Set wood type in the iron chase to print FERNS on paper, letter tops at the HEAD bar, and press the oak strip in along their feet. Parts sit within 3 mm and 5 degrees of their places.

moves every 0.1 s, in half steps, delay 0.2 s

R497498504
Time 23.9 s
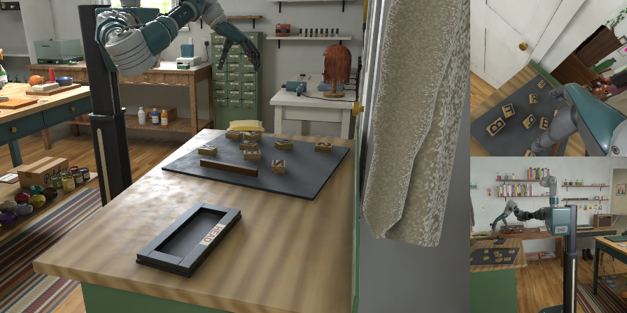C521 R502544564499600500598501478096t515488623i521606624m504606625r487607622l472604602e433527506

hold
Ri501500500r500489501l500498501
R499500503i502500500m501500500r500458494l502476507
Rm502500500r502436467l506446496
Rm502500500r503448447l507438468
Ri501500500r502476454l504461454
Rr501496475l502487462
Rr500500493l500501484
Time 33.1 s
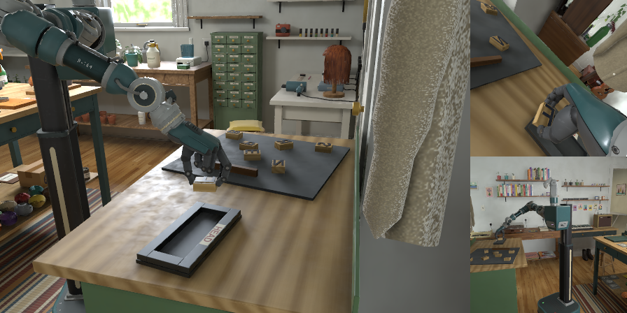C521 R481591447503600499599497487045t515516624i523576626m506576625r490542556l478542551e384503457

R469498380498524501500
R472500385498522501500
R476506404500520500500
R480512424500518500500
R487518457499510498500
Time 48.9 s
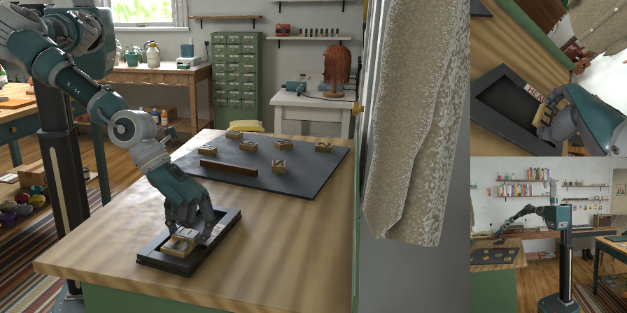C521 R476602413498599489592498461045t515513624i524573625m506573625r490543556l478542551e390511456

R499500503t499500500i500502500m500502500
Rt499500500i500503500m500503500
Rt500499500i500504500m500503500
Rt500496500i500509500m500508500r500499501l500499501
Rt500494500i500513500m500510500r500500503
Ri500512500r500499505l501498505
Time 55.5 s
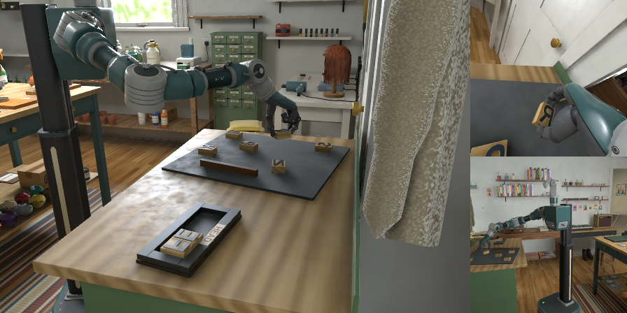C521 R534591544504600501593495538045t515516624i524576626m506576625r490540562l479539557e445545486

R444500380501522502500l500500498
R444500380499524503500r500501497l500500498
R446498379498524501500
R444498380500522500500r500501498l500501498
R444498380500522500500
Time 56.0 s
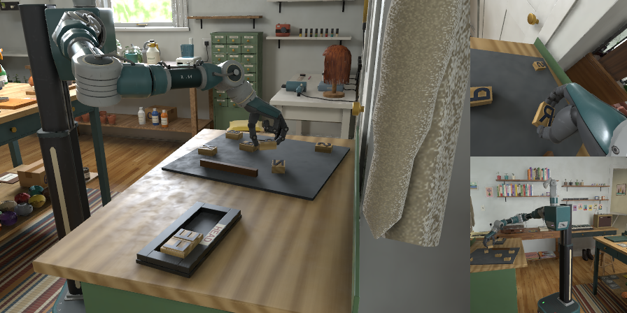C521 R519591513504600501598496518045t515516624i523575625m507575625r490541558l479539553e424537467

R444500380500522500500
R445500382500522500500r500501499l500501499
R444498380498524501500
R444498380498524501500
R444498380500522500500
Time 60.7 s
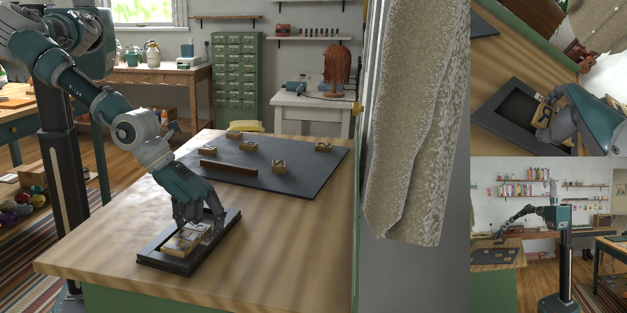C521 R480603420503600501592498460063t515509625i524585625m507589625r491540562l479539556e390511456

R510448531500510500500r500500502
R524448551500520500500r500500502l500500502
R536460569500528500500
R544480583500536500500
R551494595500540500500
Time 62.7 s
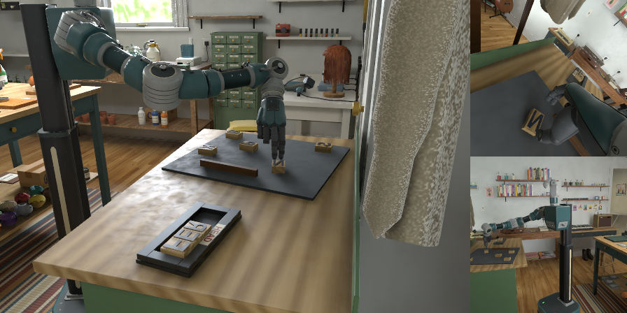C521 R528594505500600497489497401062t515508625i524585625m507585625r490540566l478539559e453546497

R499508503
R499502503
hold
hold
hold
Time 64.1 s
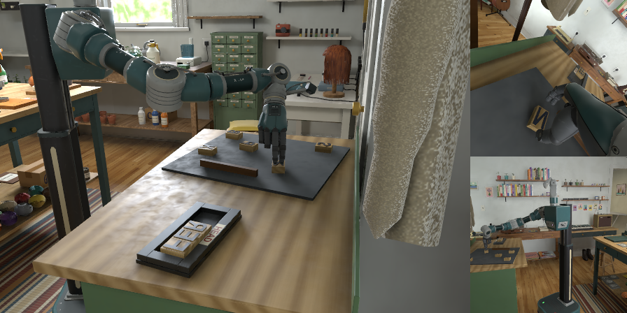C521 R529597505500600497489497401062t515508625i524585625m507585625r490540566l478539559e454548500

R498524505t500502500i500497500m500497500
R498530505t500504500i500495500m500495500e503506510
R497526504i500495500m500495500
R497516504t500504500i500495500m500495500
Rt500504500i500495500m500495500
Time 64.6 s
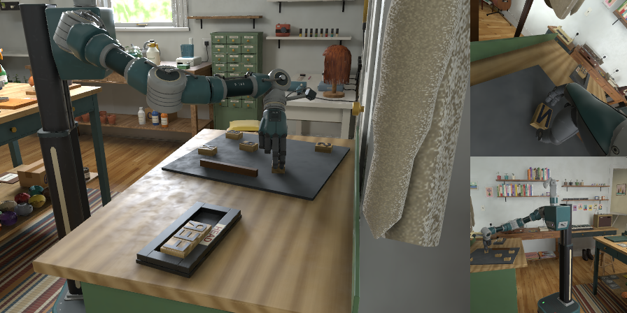C521 R529602505499600496489496401057t515510625i524582625m507582625r490540566l478539559e454549501

R498498501t500504500i500495500m500495500
Rt500504500i500495500m500495500
R498494501t500499500i500499500m500495500
R497480502t501506499i500498499m500498499
R495460498t501513498i499495499m500496498r500500497l501501498
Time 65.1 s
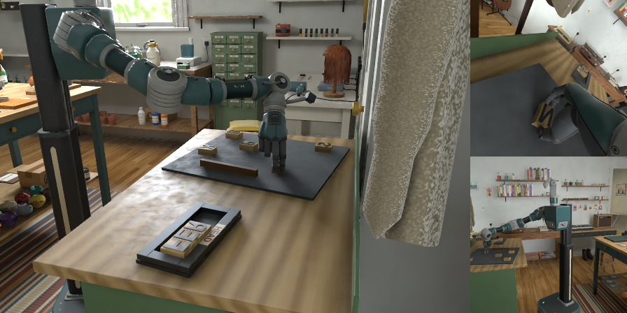C521 R529604505499600496489496401048t515513625i524576626m507576625r490540566l478539559e454549502

R486438483500492500500t501520497i499492499m500494498
R473430460500480500500t501518497r500500497l501501497
R454450430500466500500t501518497i499490498m499491498r500500497l501500498
R441478407500456500500i499490498l500500498e413472386
R435496397500450500500r500500497l500500498
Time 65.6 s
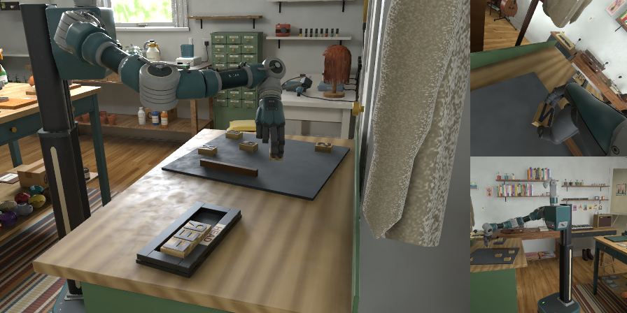C521 R525591500500600496499496400045t515516624i524576625m507576625r490540563l479540557e451546494

R434498399500450500500
R435498401500450500500r500501497l500501498
R435496401500450500500
R436496398500448500500
R435496397500448500500r500501498l500501498
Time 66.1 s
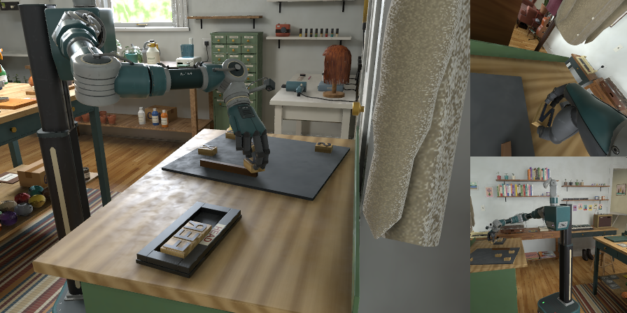C521 R509590473501600496542496409045t515515624i523575625m506575625r490541559l478541554e424536467

R435496397500450500500
R434498399500450500500
R437500400500452500500t500518497r499501499
R440500405500454500500
R451508420501462497500
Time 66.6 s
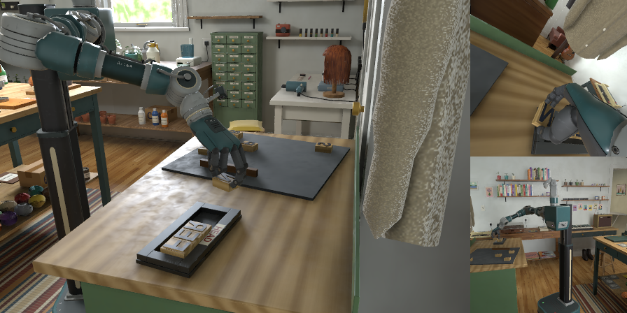C521 R492590447502600497578497438045t515515624i523575625m506575625r490542557l478542551e395515456

R463516438501470497500
R479520466502482499500
R490520487
R496516500
hold
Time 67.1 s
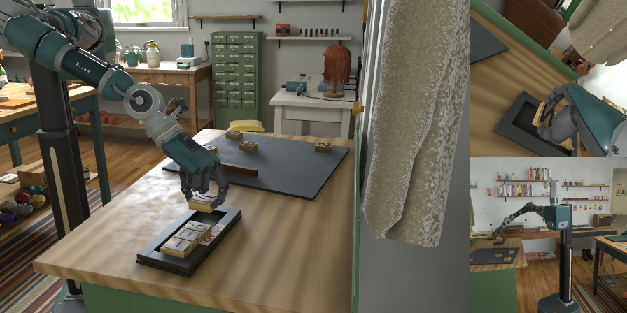C521 R482594431503600499592497460045t514515624i523575625m506575625r489543556l478542551e387505456

R499502503
hold
hold
hold
hold
hold
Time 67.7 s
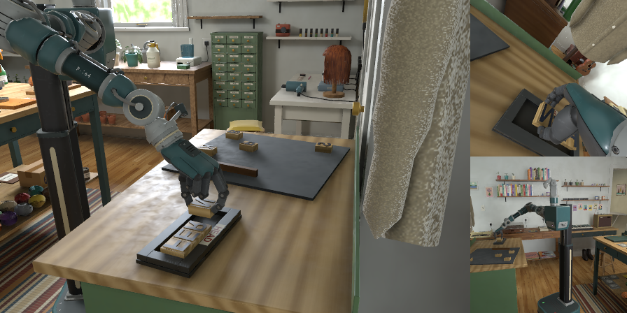C521 R482596430503600499592497460045t514515624i523575625m506575625r489543556l478542551e388506456

R497498506
hold
R498498505
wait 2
R497498504
R497504504
R499516503500502500500
R500526504
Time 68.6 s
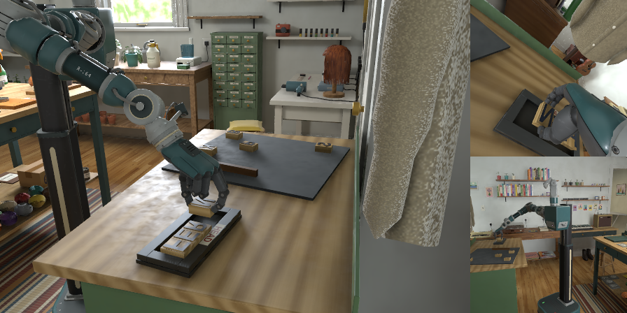C521 R482596431503600499592497460045t514515624i523575625m506575625r489543556l478542551e388506456

R500526504
R499522503
R498516501
R498510497
R499504494
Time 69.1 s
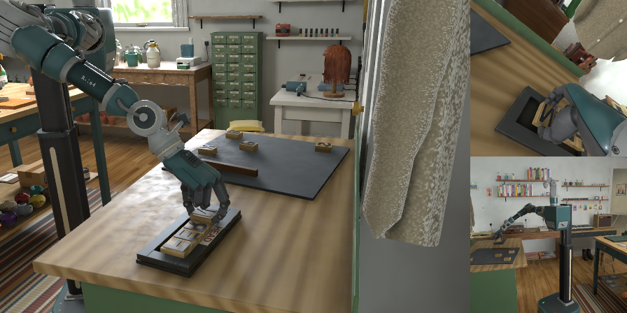C521 R483602431503600500591497460045t514515624i523575625m506575625r489543556l478542551e390509456

R502500495
R501498497
Rt501509499i500495499m500496499
R498500501t500501500i500501500m500501500
Rt500499500
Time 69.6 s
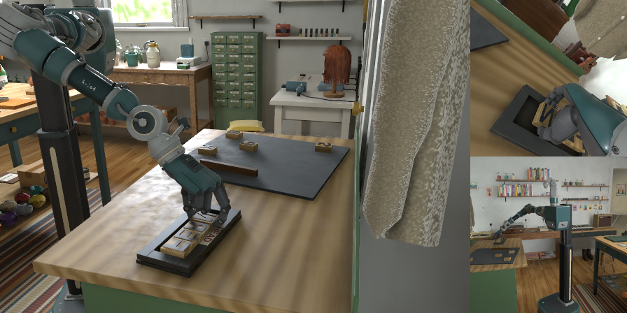C521 R483603429503600500591497460045t514515624i523575625m506575625r489543556l478542551e391511456

Rt500499500i500502500m500502500
Rt500499500i500503500m500503500
Rt499498500i500503500m500504500
Rt500494500i500508500m500510500r500499502l501498502
R498500505t500495500m500510500r500498506l500499503
Rt501498500m500509500l501498506
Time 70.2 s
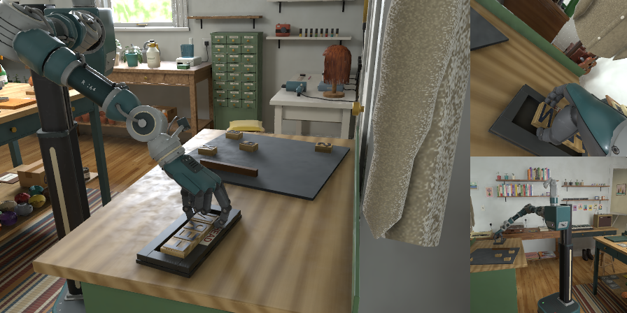C521 R483603429503600500591497459052t514512624i524578625m506578625r489543556l478542551e391511456

Rm500503500r500499503
R497488506t501499500m500500501r500500502l500500503
R498466505m500498501r500500502l500500502
R509446520
R530438550r500500502
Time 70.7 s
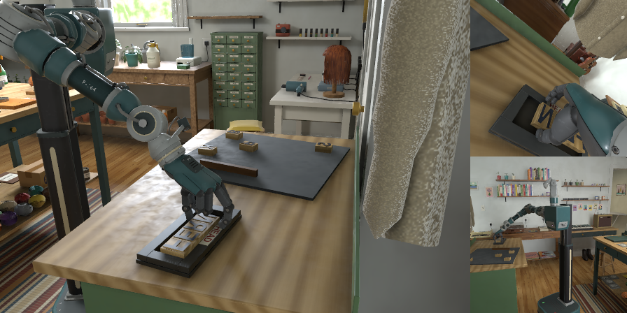C521 R483603429503600500591497460063t515509624i524585625m506588625r490540562l478539557e391511456

R552450581r500500502l501500501
R567476603
R574494612500498500500
R577500613
R576498611
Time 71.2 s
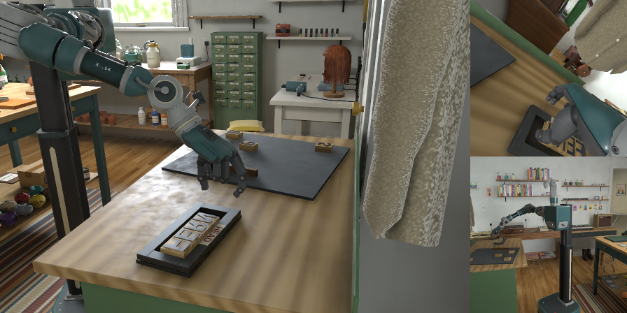C521 R493591443503600499591497460063t515508624i524585625m506586626r490540565l479539559e392512456

R574498612e575562520
R575498614
R577496613
R574500612500498500500
R573498610
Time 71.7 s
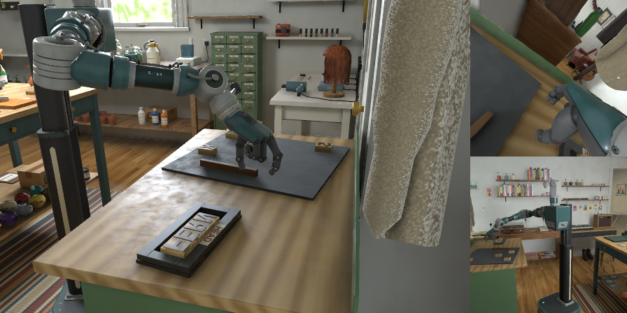C521 R514591471503600499592497460063t515508624i524585625m506586626r490540566l479539559e410528460

R574498612
R574498612
R574500612
R574498612500498500500e586518585
R572498613e584510593
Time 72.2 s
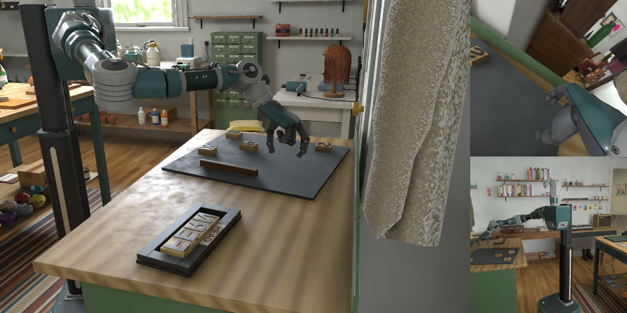C521 R534591500502600500592498461063t515508624i524585625m506586626r490541566l479539559e434541475

R574496612e577506601
R572500611e573502610
R572498609e568492618
R565504599
R553512583499498498500
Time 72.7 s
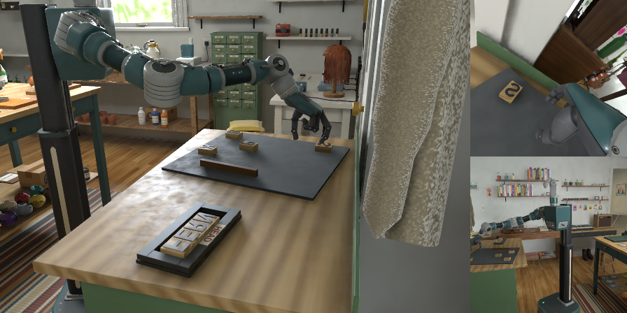C521 R555591528502600500593498462063t515508624i524585625m506586626r490541566l479539559e456544499

R534522557
R516524528
R504522507
R498514501499502498500
R498506501
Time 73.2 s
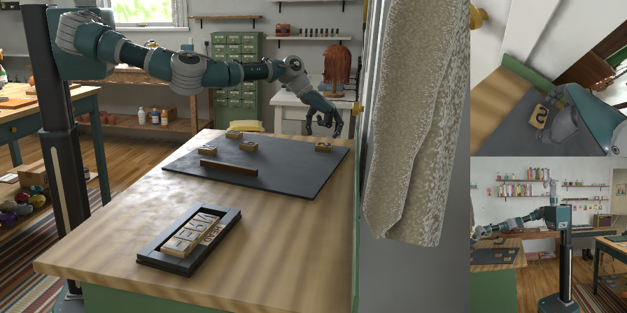C521 R567595547502600499593498463063t515508624i524585625m506586626r490541566l479539559e466542523

R497502502499500498500
hold
hold
hold
hold
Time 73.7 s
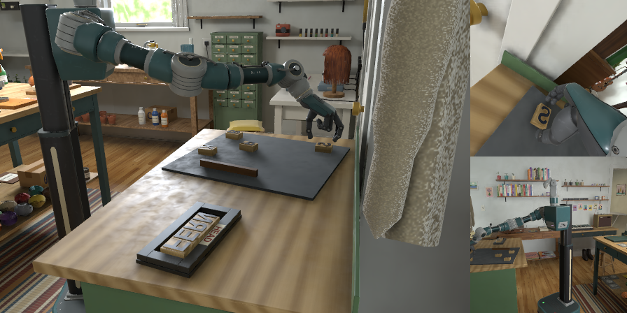C521 R568597547503600499593497463063t515508624i524585625m506586626r490541566l479539559e466543524

hold
hold
R497496499
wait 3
R500510496
R504522491t500503500i500497500m500497499
R503530494t500505500i500494500m500495499
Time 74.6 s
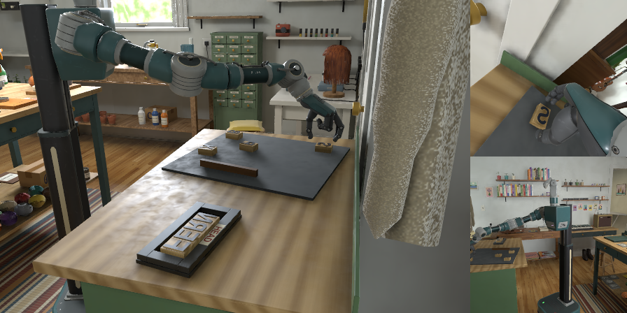C521 R568597546503600499593497463063t515508624i524585625m506586626r490541566l479539559e466543523

R500528500t500505500m500495500
R497518502t500505500i500495500m500495500
Rt500504500i500495500m500496500
Rt500504500m500495500
Rt500499500i500500501m500495500
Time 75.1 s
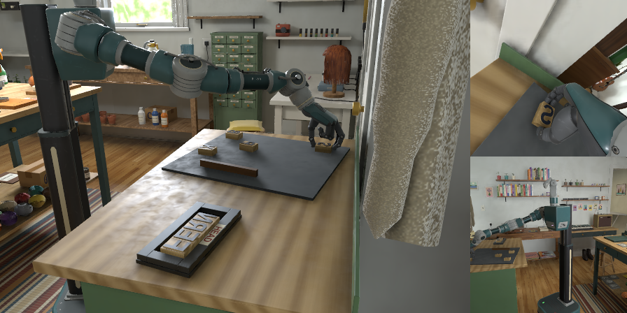C521 R569604545503600499593497463051t515514624i524578625m506580625r490541566l479539559e466545526

R497494502i500501500
R497476502t500504500i500498500m500499500
R497454502t500512499i500495499m500498499r500500498l500500499
R496432500t501519497i499492499m500495498r500500497l500500497
R497422502t501518497i499492499m500493498l501500497
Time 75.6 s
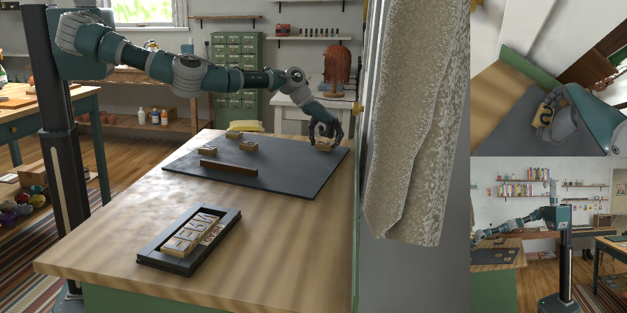C521 R569601545503600499593497463048t515514625i524577625m506576625r490541566l479539559e466544526

R497432502t501518497i499490499m500491498r500500497
R497454502m500490498r500500497l501501498e504474495
R497476502l500500498
Rm500491498r500500497l500500498
Rl500500498
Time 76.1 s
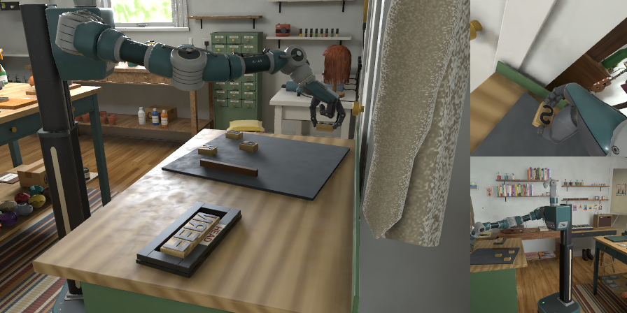C521 R569586545503600499593497463045t515516624i524576626m506576625r490540561l479540555e467538522

hold
Rr500501498l500501498
B497496503
B493489507
Rr500501499l500501499 B487480514
B481471519
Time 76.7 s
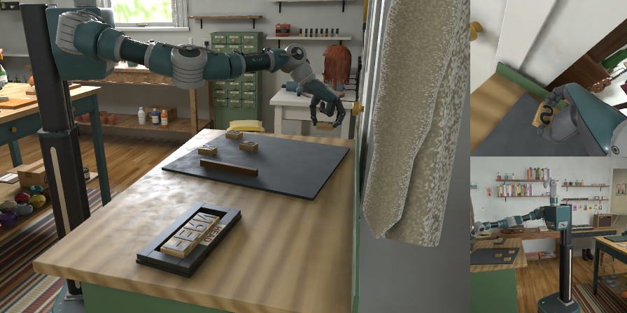C521 R569586545503600499593497463045t515516624i524576626m506576625r490541558l478541552e467537521

B476464524
Rt502518497r500501499 B472458528
B469453531
B467448534
B465445536
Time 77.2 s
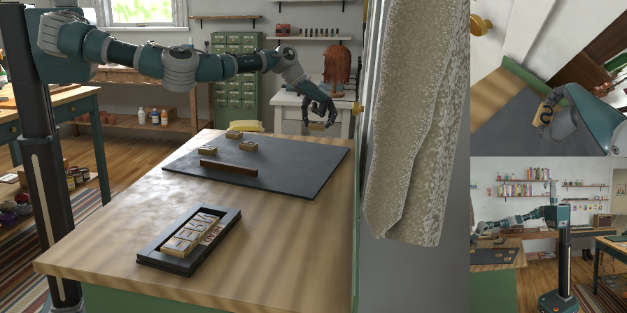C521 R561586543503600499596497471045t515516624i524576626m506576625r490542556l478542551e462538512

B465444538
B465444538
B465445537
B466448535
B469452532
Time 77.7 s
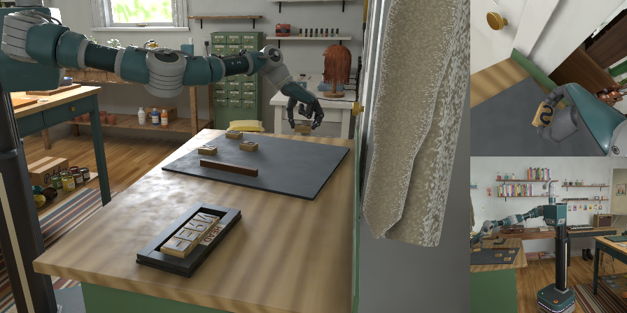C521 R549586538503600499599497484045t516516624i524576626m506576625r490543556l478542551e455537495

B473457528
B477463524
B481471520
B486479515
B491487509
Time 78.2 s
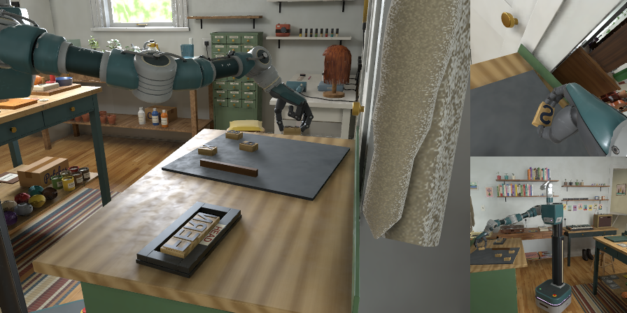C521 R541586533503600500600497494045t516516624i524576626m506576625r490543556l478542551e451537480

hold
hold
hold
hold
hold
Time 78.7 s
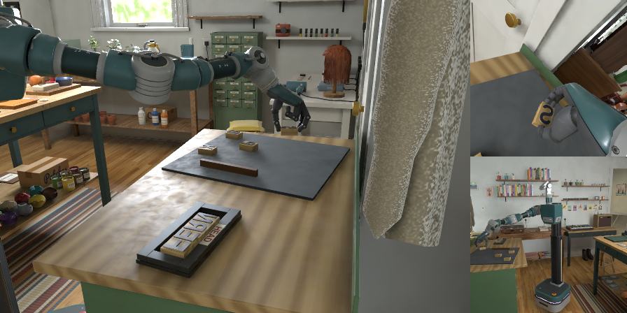C521 R539586533503600500600497496045t516516624i524576626m506576625r490543556l478542551e451537476

hold
hold
hold
R495498498500498500500
R489498485500488500500
R480500468500474500500
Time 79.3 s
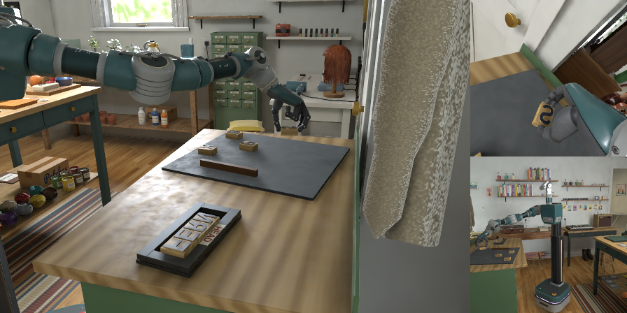C521 R539586532503600500600497496045t516516624i524576626m506576625r490543556l478542551e451537476

R468502442500454500500
R455502424500436500500
R448502412500426500500
R446502411500422500500
R446504411500422500500
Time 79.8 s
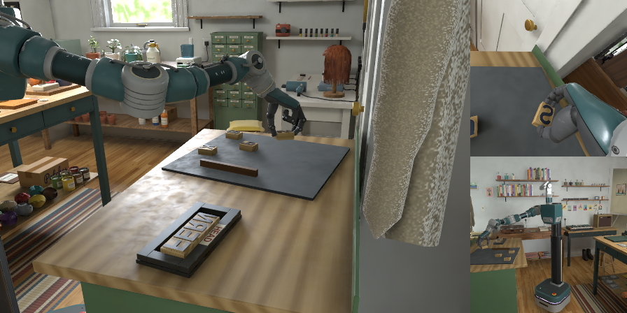C521 R533586522503600501596497527045t516516624i524576626m506576625r490543556l478542551e449542455

R447502410500422500500
R447502410500422500500
R447504410501420502500
R447504410501420502500
R447504410501420502500e485492474
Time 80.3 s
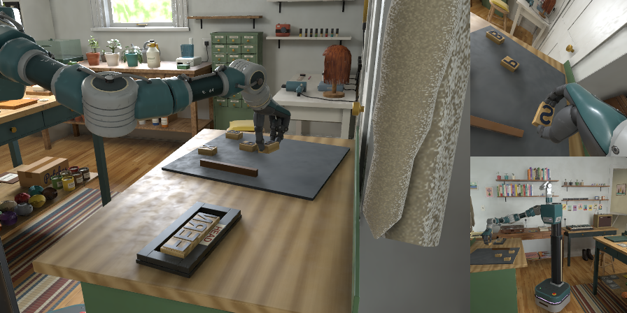C521 R519587498503600502558497582045t516516624i524576626m506576625r490543556l478542551e440542428

R445504409501422502500
R445502409501422502500
R446504411498420501500t500518497
R446504411498420501500
R446504411499420503500
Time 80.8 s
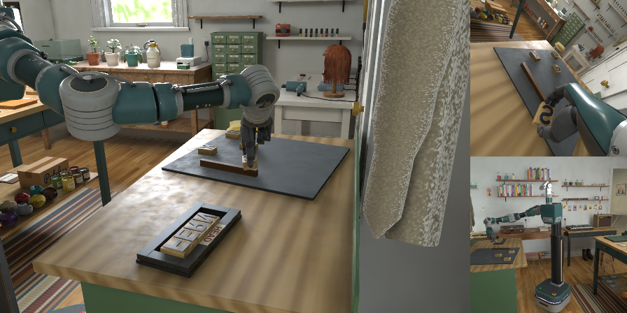C521 R506588475500600503492497600045t516516624i524576626m506576625r490543556l478542551e436540420

R445502409499422503500
R446504411498422501500
R448504415498424501500e500486491
R456510430499434503500e502486495
R468516447497450504500e503486498
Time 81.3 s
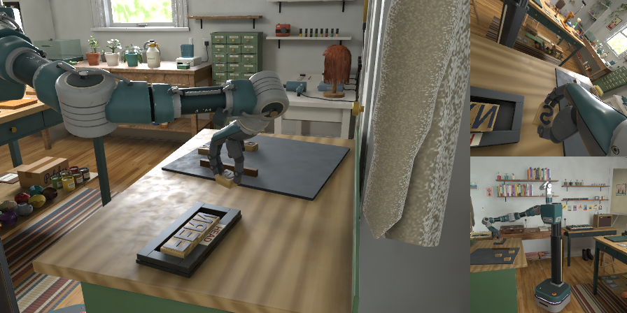C521 R493590452499600503429497571045t515516624i524576626m506576625r490543556l478542551e435538418

R479522471497470504500e505496504
R489524488e504504507
R494518497e507504508
R495510498498500501500e504506507
Re503504505
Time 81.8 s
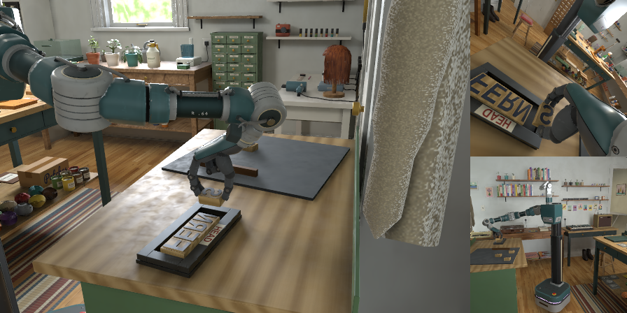C521 R486594440496600502408496540045t515516624i524576626m506576625r490543556l478542551e434536417

hold
hold
R498498501495502503500
R498500501491502505500t502518497
R498500501490502506500
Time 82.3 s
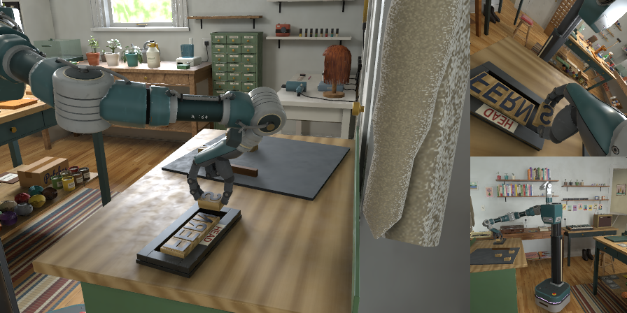C521 R486596439495600501408495540045t515516624i524576626m506576625r490543556l478542551e434536417

R497500499487502505500e514490517
R496500500489502504500
R496500500490500503500e512490514
R496506500495500503500
R497510499
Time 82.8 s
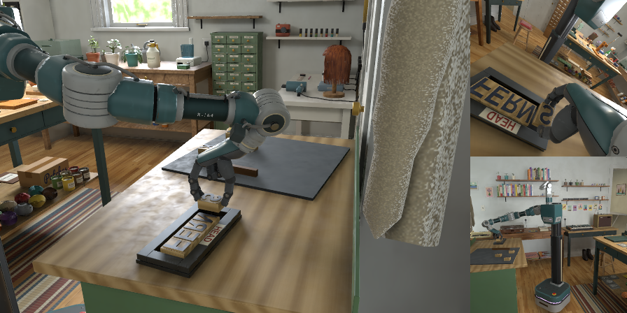C521 R486596439491599492409495542045t515516624i524576626m506576625r490543556l478542551e437535420

R496512500
R495510498
R494508497
R495504496
R496504497
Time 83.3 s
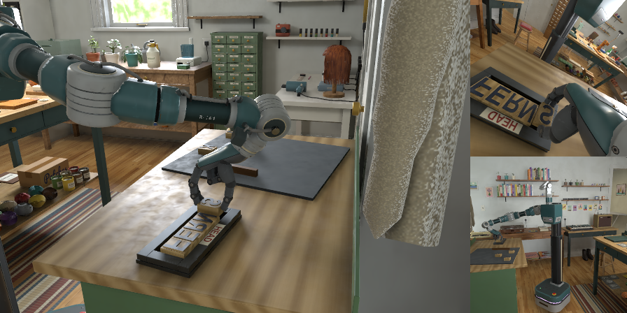C521 R486599438489599490409494542045t515516624i524576626m506576625r490543556l478542551e438536421

R497506499
R496510500
R496510500
R497508499
R501504497
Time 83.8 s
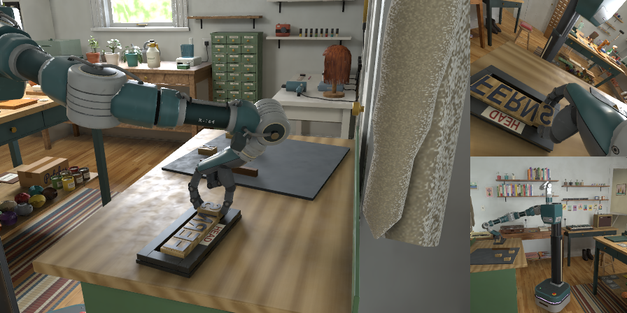C521 R485601438489599490409494542045t515516624i524576626m506576625r490543556l478542551e438536422

R502502499
R503502498t502513498i499493498m499493498
Rt501504500i500497500m500498500
R499504498t500499500i500501500m500501500
Rt500498500i500501500
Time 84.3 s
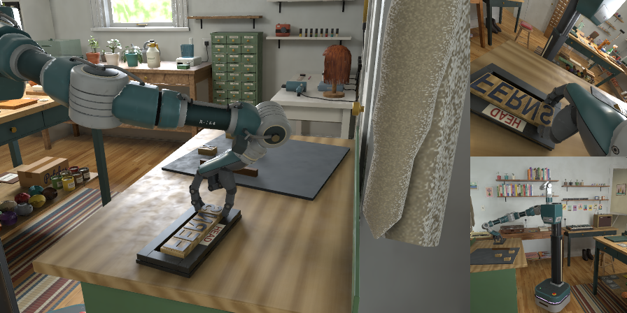C521 R486602437489599490409495542045t515516624i524576626m506576625r490543556l478542551e439537423

Rt500497500i500501500m500501500
Rt500496500i500501500m500501500
Rt500492500i500505500m500505500r500499501l500499501
Rt501489500i500508499m500508499r500497503l500500503
Rt501488501i500506500m500506500r500498506l501498505
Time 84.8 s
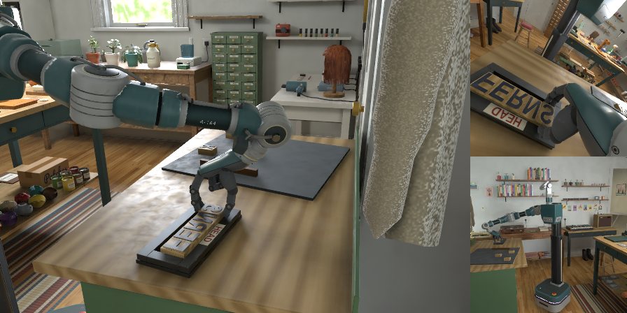C521 R486602437490599490409495542048t514516624i524579626m506580626r490543556l478542551e439537423

Rt501488501m500502500l501499503
R498498501t500503501i500495500m500495500r500500507l501498506
R498480501t500512500i500489500m500489500
R497460511501506502500t500510500i500489500m500488500
R499444535500522500500t500509499i500488500m500488500l500500501
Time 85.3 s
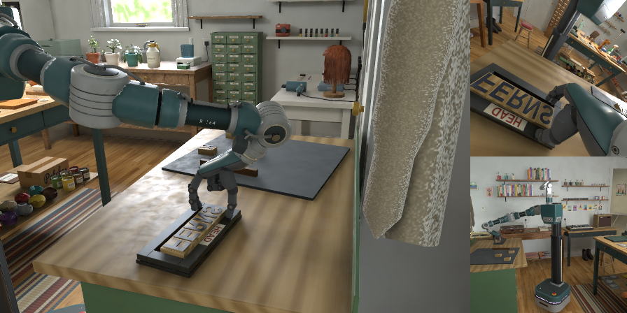C521 R486602437490599489409495542062t515508625i524585626m506585625r490540563l479540556e439537423

R500448562500542500500i500495500m500495500
R505468587500560500500i500495500m500496500e501498497
R507488602501570502500t500503500e497502495
R509496610503576501500t500499500i500499500m500499500
R507498611502576499500t500504499i500497499m500497499r500500499l500500499
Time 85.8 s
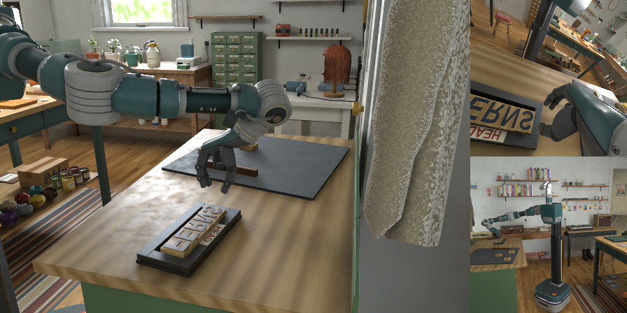C521 R488592448487599492424495564035t515521624i524571626m506571625r490540566l479539560e438534421

R506498609502576499500t500502500i500499500m500499500r499500500l501500500
R506498609502578499500t500505499i500497499m500498499r500500499l500500499
R509498610502578499500t501509499i499495499m500496499r500501498l500501498
R509500610502576499500t500500501i500501500m500501500r500500501l500500501e491498489
R508502608501576497500r500500501l500500501
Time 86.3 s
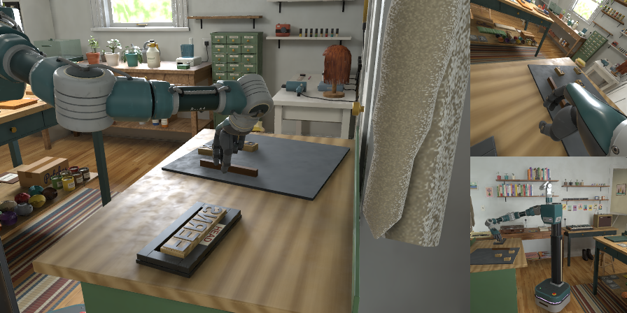C521 R491591476484599502481495598029t515525624i524568625m506568625r490540566l479539559e434536416

R506506597500570496500
R503516574499554489500
R498526549496534484500
R497528527492516482500
R496522514494506485500
